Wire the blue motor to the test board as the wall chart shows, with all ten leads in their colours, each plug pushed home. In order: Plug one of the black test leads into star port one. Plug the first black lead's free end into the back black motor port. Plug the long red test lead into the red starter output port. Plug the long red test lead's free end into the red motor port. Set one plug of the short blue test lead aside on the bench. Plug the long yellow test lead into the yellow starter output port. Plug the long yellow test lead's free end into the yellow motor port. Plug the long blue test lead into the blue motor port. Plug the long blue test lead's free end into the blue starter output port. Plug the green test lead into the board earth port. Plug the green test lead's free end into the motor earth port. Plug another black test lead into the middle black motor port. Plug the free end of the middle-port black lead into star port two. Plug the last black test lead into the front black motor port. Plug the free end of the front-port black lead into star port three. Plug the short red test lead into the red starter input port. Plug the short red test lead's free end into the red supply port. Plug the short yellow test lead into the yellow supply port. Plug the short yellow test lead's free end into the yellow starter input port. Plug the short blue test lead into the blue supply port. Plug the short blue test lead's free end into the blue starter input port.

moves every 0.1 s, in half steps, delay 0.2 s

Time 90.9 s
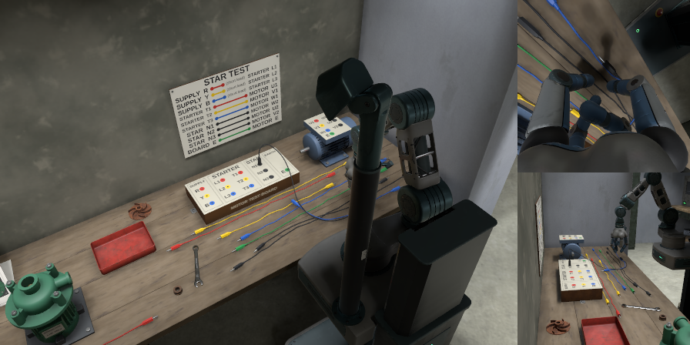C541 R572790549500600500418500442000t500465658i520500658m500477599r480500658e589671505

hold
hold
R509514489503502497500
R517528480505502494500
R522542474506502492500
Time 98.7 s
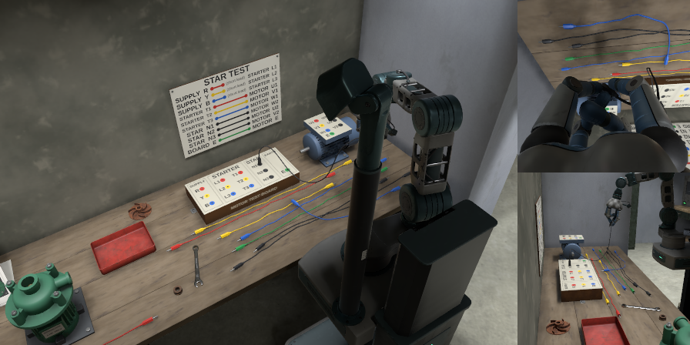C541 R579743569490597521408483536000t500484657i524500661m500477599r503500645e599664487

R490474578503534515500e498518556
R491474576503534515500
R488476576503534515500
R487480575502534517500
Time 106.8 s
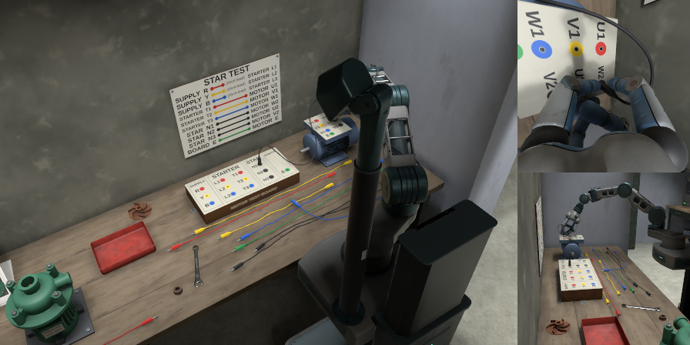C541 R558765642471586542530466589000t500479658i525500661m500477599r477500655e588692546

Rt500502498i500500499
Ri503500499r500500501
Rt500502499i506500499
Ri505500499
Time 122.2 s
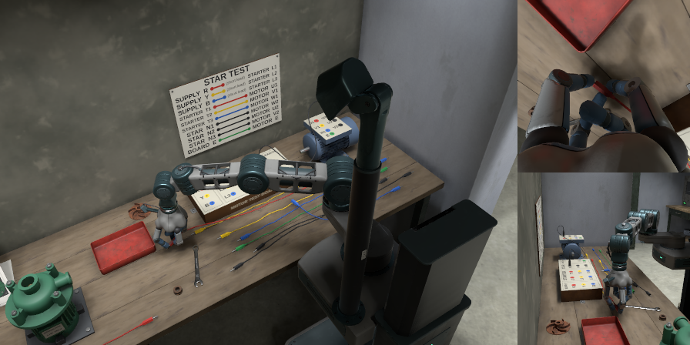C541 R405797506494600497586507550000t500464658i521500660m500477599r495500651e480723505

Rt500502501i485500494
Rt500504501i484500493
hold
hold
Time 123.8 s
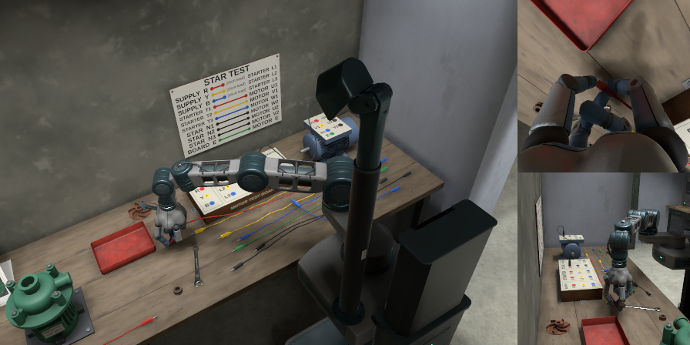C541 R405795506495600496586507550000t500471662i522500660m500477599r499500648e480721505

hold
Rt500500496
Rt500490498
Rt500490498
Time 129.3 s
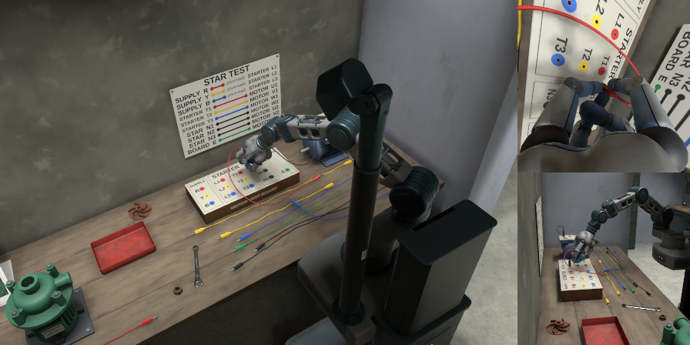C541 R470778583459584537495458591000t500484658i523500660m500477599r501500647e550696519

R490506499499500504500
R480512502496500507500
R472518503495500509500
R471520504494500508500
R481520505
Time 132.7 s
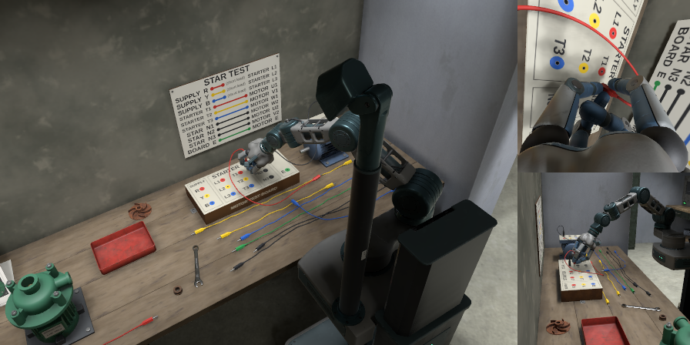C541 R471780583454579540502455589000t500485657i524500660m500477599r501500647e552696517

R467510501497500497500
R466512506497502497500e474522512
R478514508e482520509
R492514506e493512505
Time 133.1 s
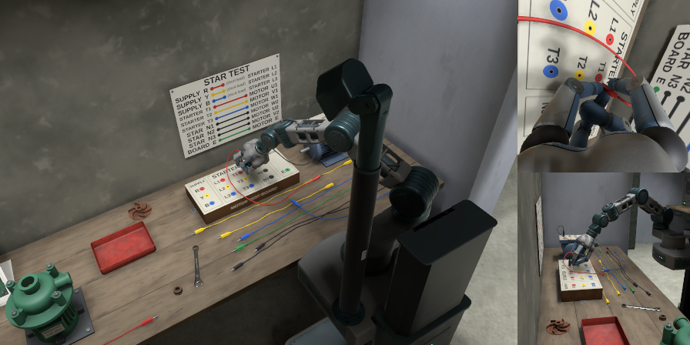C541 R466781584455580539501457590000t500485657i524500660m500477599r501500647e549698519

R499510504e496508505
R499508504
R499506504
R500506503
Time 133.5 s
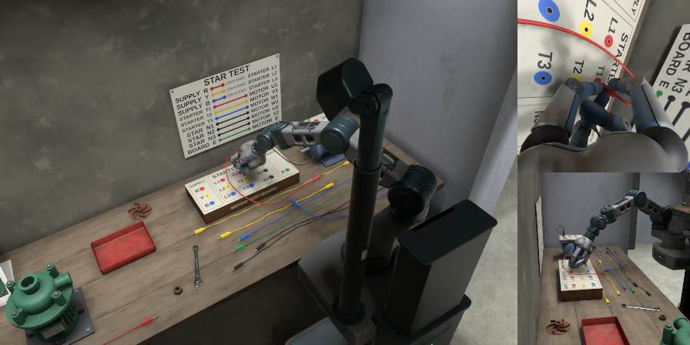C541 R464784585456581539502457590000t500485657i524500660m500477599r501500647e546701521

R500508503
R500508500
R500506500
hold
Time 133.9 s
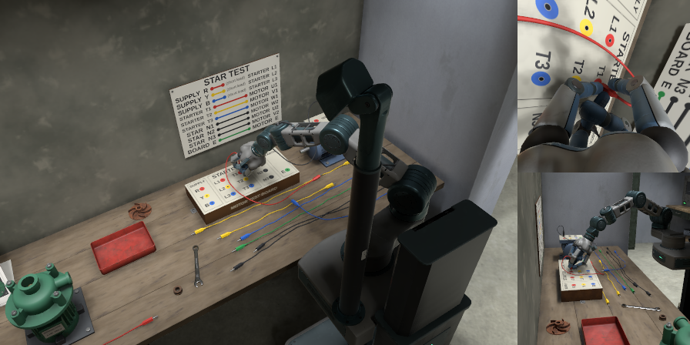C541 R464785585456581539501457590000t500485657i524500660m500477599r501500647e546702521

hold
hold
R502502501500494500500
R500504503500486500500
R502504504500480500500
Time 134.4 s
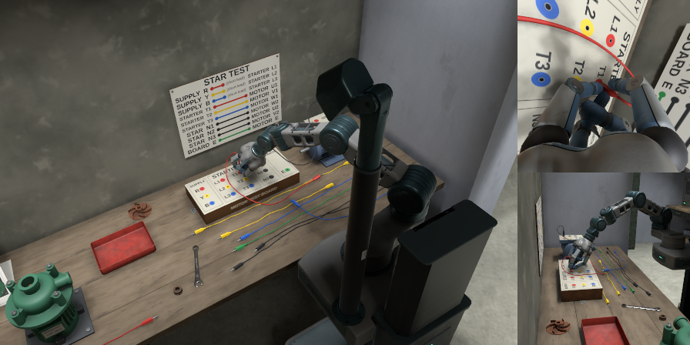C541 R464785585456581539502457590000t500485657i524500660m500477599r501500647e546703521

R502504504500476500500
R502506504500478500500
R500506503498486499500
R500506500498502499500
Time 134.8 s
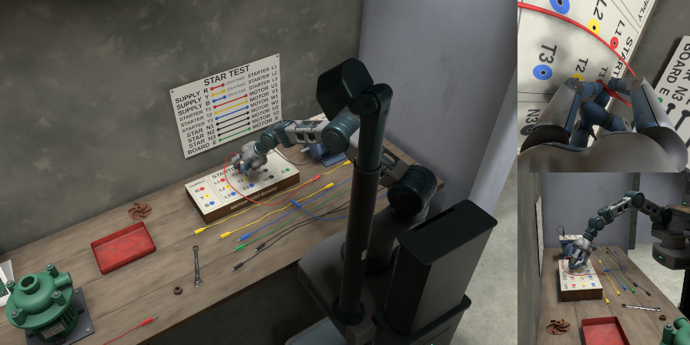C541 R464786586451580533490457590000t500485657i524500660m500477599r501500646e548703524

R500506497500518500500
R498506496500528500500
R498506496498534499500
R497506495498534499500e475506477
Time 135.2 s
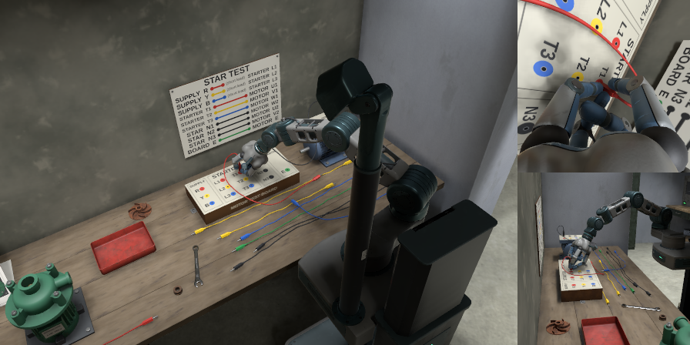C541 R464786586450580533490457590000t500485657i524500660m500477599r501500646e548703524

R497508495501532498500
R498504496501524498500
R497504497500514500500
R499504502500496500500
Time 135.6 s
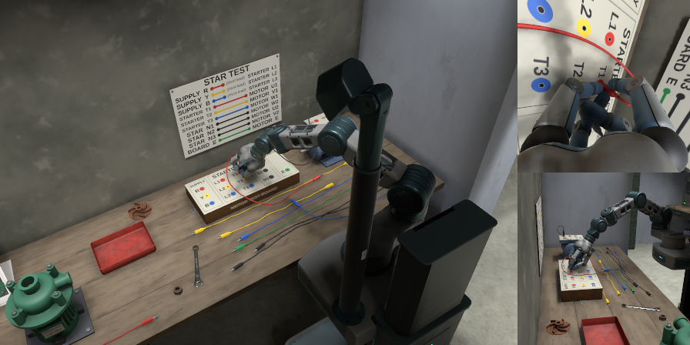C541 R464787585459581543511458590000t500485657i524500660m500477599r501500646e544703520

R500502503500482500500
R502502504500478500500
R502502504500480500500
R502500501500488500500
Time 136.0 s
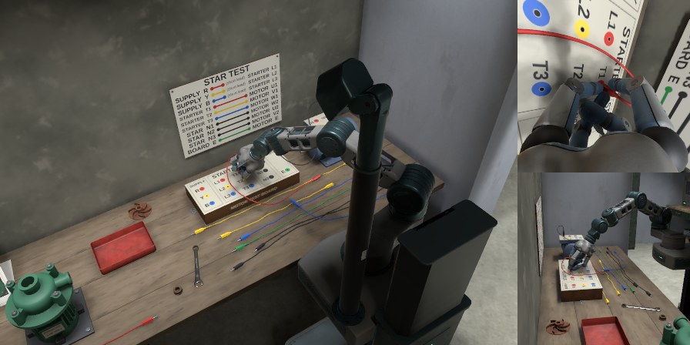C541 R464787585459581543510458590000t500485657i524500660m500477599r501500646e544703520

hold
hold
hold
Rt500494500i503500500r492500506
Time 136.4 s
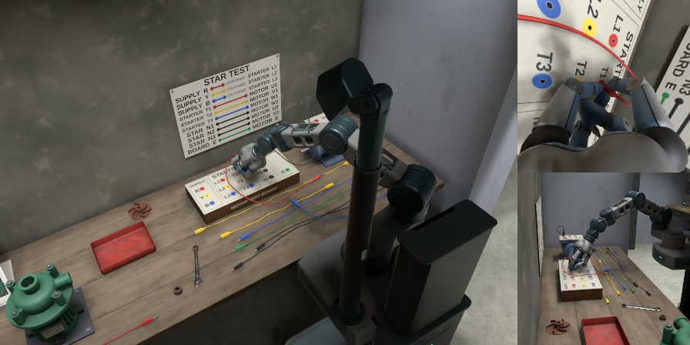C541 R464787585455581539502458591000t500485657i524500660m500477599r501500646e546703522

Rt500491500i505500500r488500506
Rt500490500i506500500
Rt500498500i504500500r490500503
Rt500502501i499500500r490500503
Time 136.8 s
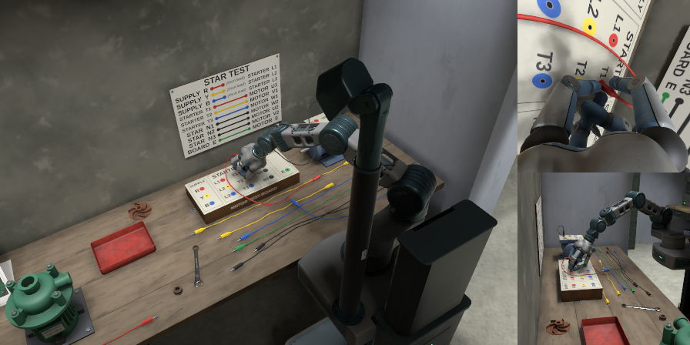C541 R464787585456581539502458591000t500479657i527500660m500477599r494500651e546703522

Rt500506501i497500500r489500503
Rt500508501r491500502
Rt500504500i498500500
R499500502t500499500i500500499r497500502
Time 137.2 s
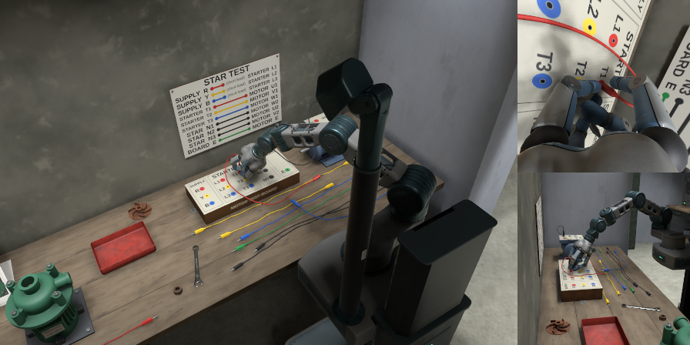C541 R464787585456581539502458591000t500482658i527500660m500477599r482500655e546703522

Rt500496499r499500501
R500500500
hold
R500500500501500498500
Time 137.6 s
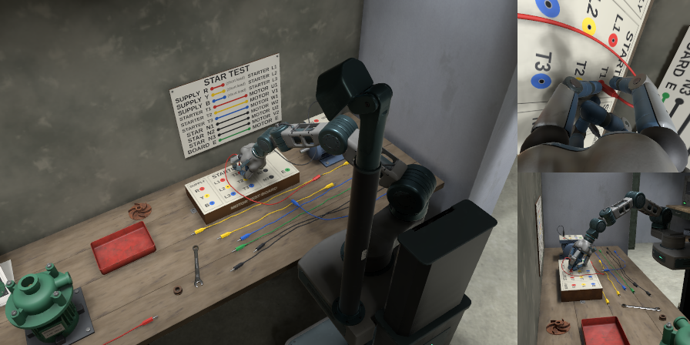C541 R464787585456581539502458591000t500482657i527500660m500477599r478500656e545703522

R494494501500502487500
R491488498501504477500
R488486498500506472500
R491486498502506470500i501500499r500500501
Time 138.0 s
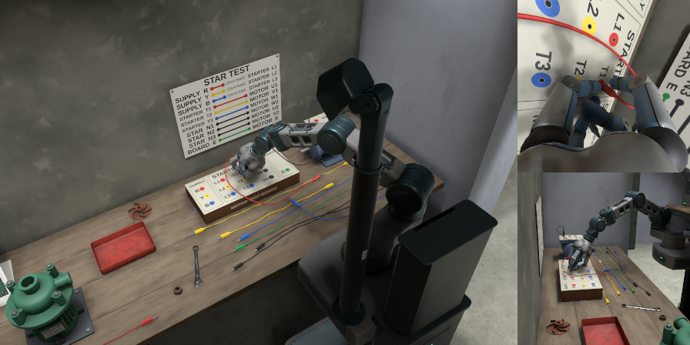C541 R464786585461583539500457590000t500481657i527500660m500477599r478500656e544703522

R491486498502506470500t500499500
R490486499502508470500i501500498
R490488499502508470500
R490490497502506473500
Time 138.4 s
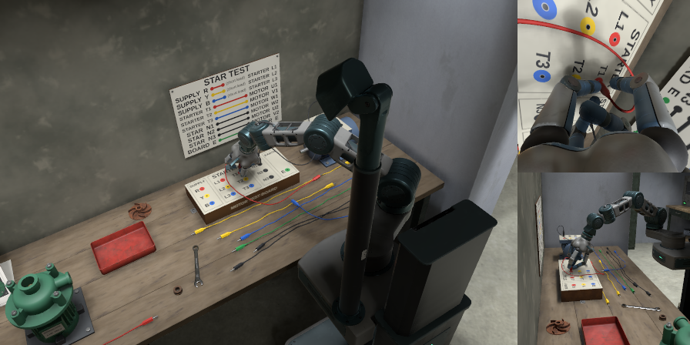C541 R462784585480589541495457590000t500480657i528500659m500477599r478500657e534702522

R493492496501504483500
hold
hold
hold
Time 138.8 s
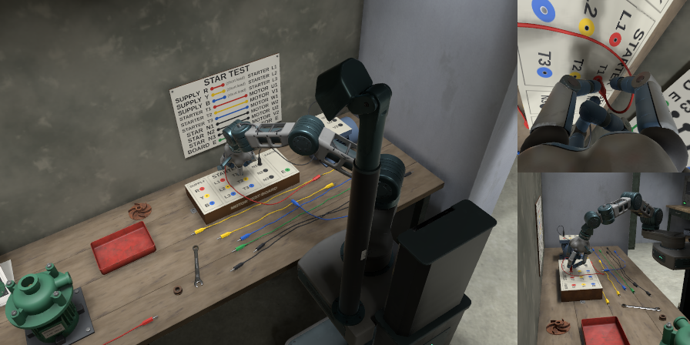C541 R461782585495591542491458590000t500480657i528500657m500477599r478500657e522703523

Ri493500501r507500500
Ri486500495r516500492
Ri484500493r516500492
Ri484500492r515500491
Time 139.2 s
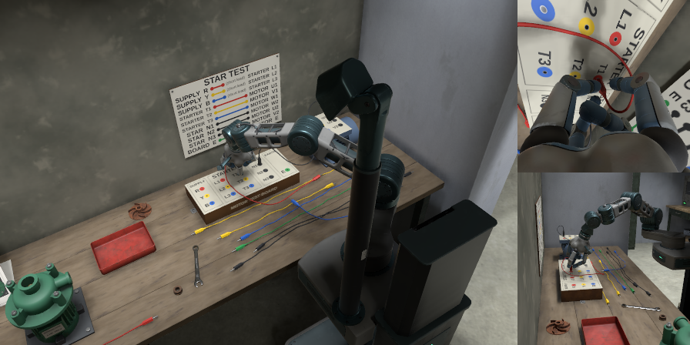C541 R461782585496591542492458590000t500480657i525500658m500477599r481500657e521703523

Ri487500494r513500493
Ri488500494r513500491
Ri487500493r514500490
hold
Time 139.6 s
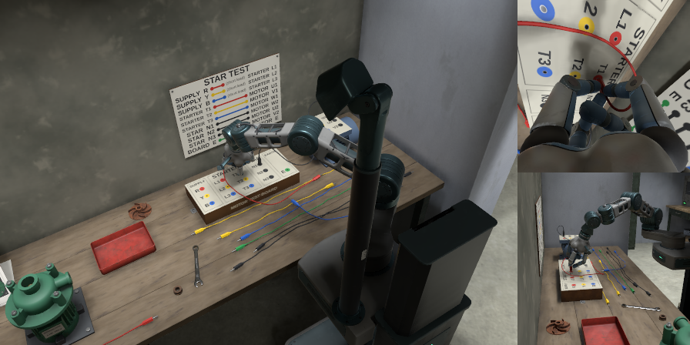C541 R461782585496591542492458590000t500480657i512500652m500477599r493500651e521703523

hold
R500508500
R500514500
R501518498500500497500e496514502
R503524500e496516502
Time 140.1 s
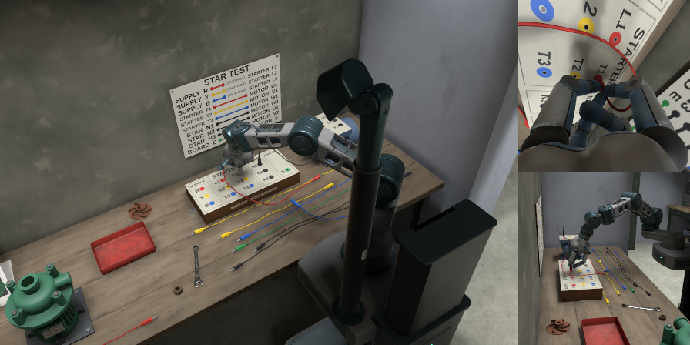C541 R461782585495591542492457590000t500480657i512500652m500477599r494500650e521703523

R502528501e495514503
R502532501498500499500e496514505
R501534498e496516505
R501530498e497514503
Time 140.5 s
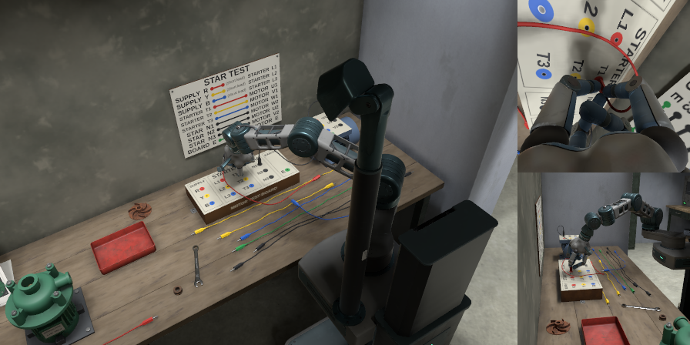C541 R461783585496590543492457590000t500480657i511500651m500477599r494500650e521704523

R501534498e495514503
R501538498e493514505
Re493516505
hold
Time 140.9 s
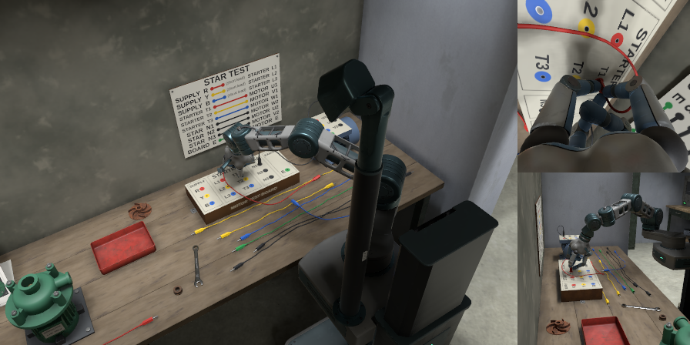C541 R461784585495590543493457590000t500480657i511500651m500477599r493500649e521705523

R501530498
R501524498
R501516498
R501512498
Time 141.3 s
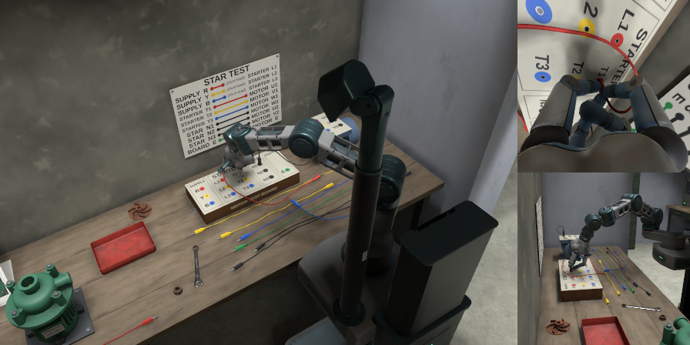C541 R461784585495590543493457590000t500480657i511500651m500477599r493500649e521705523

R501512498
hold
hold
Rt500485500i507500499r492500501
Rr493500500
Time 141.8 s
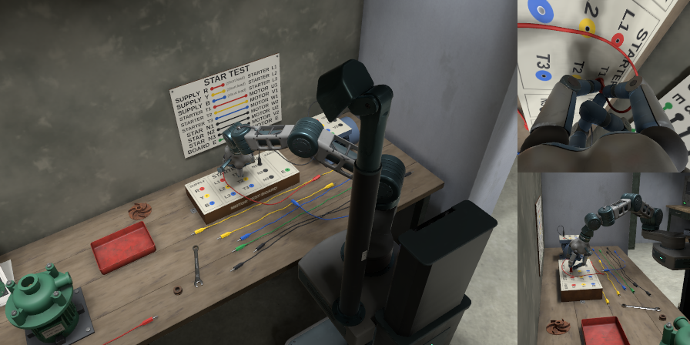C541 R461784585496590542492457590000t500480657i511500651m500477599r494500649e521705523

R500512500t500489500i507500499r493500500
Ri507500499r492500501
Ri508500501r489500503
Ri503500504r492500505
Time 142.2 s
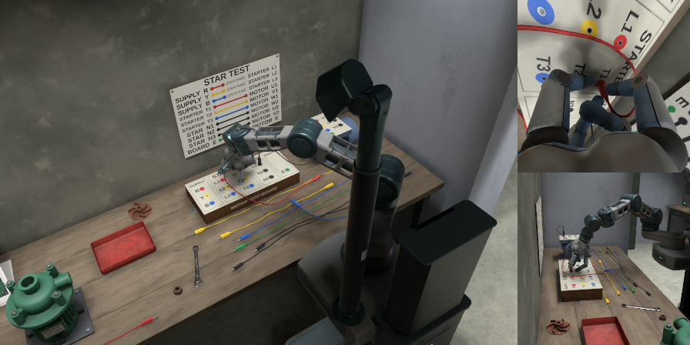C541 R461785585496591542492458590000t500466657i518500650m500477599r487500649e521705523

Ri495500502r500500503
Ri493500501r504500502
Ri495500501r504500502
Ri498500502r501500502
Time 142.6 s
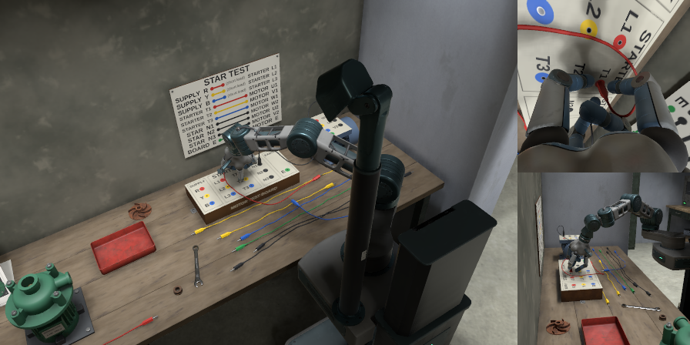C541 R461785585496591542492458590000t500465657i520500653m500477599r480500653e521705523

Ri500500503r498500503
Ri502500503
R501498498i503500503
R500486497500498500500
R501470496500494500500
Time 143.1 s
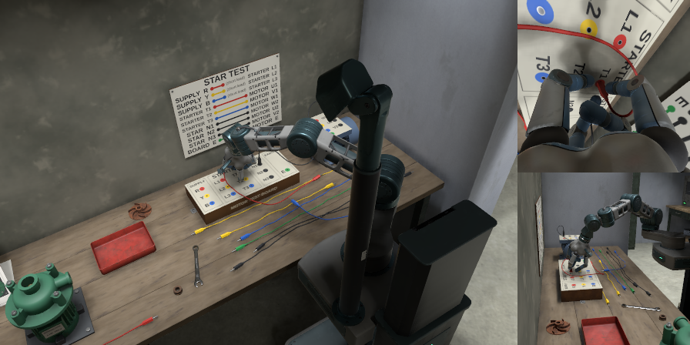C541 R461785585496591542492458590000t500465657i518500655m500477599r480500657e521705523

R502450491502490501500
R503432490502488501500
R506416487502488501500
R513410487502486501500e535458483
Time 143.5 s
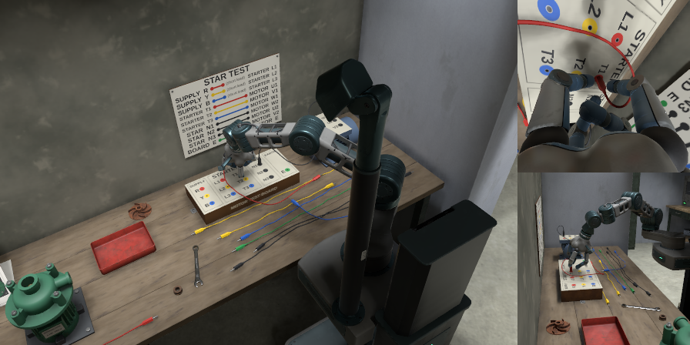C541 R461779584494590542488457590000t500465657i520500657m500477599r480500657e523701522

R548426493503486503500
R581450500503486503500
R601474507503486500500
R607488509502486501500
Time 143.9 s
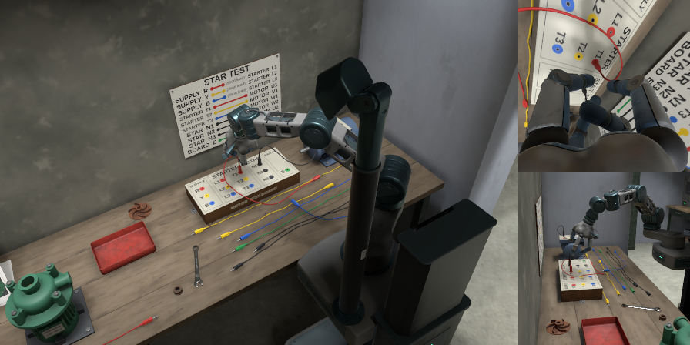C541 R465762581488589543480455587000t500465657i520500657m500477599r480500657e532692518

R610496509502488501500
R612494510502488501500
R610496511502488501500
R612496510502488501500e584478468
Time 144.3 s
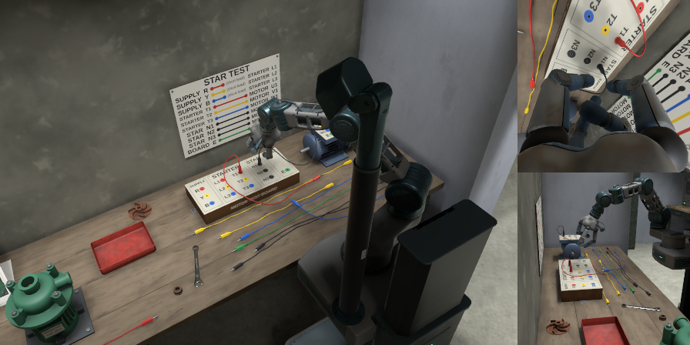C541 R488758583483588544472453583000t500465657i520500657m500477599r480500657e554683512

R612496510503488503500
R612498510504486501500
R606512510504486501500
R599532510503486503500
